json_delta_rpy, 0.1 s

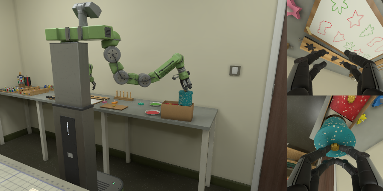R 464 -643 249, 22 -29 -93, 81 59 1, 19, tips 18 -17 146, 18 17 146, -18 5 142, -18 -5 142. L 543 436 145, 30 23 -93, -60 80 0, 47, tips 18 31 147, 18 -32 146, -18 -31 146, -18 32 146. Base. Camera -1053 -1021 544, 87 44 -22, 45 -89 0

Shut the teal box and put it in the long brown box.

{"right": {"position": {"x": 0.1, "y": 0.1, "z": -9.4}, "grip": 0.03}}
